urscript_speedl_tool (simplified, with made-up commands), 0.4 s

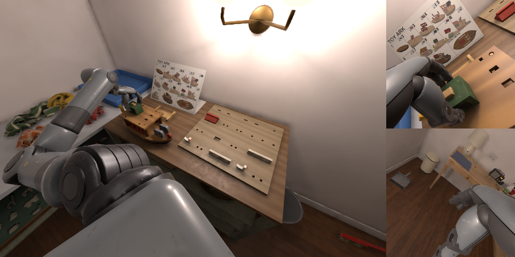R 563 273 -191, 0 100 0, 86 0 -50, 96, tips 17 -13 122, 29 106 123, 6 107 125, -18 107 121. L -320 432 590, 0 100 -1, -52 -1 -85, 50, tips 17 -13 124, 27 -80 125, 6 -80 124, -14 -43 57. Base. Head 52 46. Camera 613, 0 72 70, 100 0 0

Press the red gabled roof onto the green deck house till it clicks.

right: speedl(in_tool([0.000, 0.000, 0.000, 0.00, 0.00, 0.00]), a=5)
right: rq_move(0)
right: set_thumb([0.000, 0.000, 0.000])
right: set_index([0.000, 0.000, 0.000])
right: set_middle([0.000, 0.000, 0.000])
right: set_ring([0.000, 0.000, 0.000])
left: speedl(in_tool([0.000, 0.000, -0.044, 0.00, 0.00, 0.00]), a=5)
left: rq_move(111)
left: set_thumb([0.000, -0.007, 0.000])
left: set_index([-0.002, 0.005, 0.000])
left: set_middle([0.000, 0.003, 0.000])
left: set_ring([0.000, 0.003, 0.018])
set_base([0.000, 0.000, 0.000])
set_head([0.00, 0.00])
